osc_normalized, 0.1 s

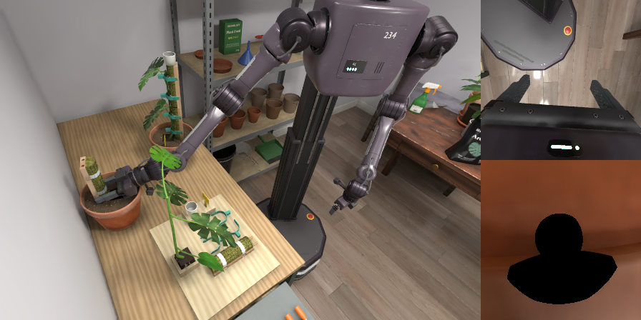R 251 -852 932, 28 -92 -26, 96 29 0, 56. L 141 168 666, -27 9 -96, -44 88 20, 110. Base. Camera 870 -473 1665, -72 12 -68, 9 99 8

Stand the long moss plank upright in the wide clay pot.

[0.000, 0.000, 0.000, 0.000, 0.000, 0.000, -0.34, 0.001, -0.002, 0.000, 0.000, 0.000, 0.000, -1.00, 0.000, 0.000, 0.000]
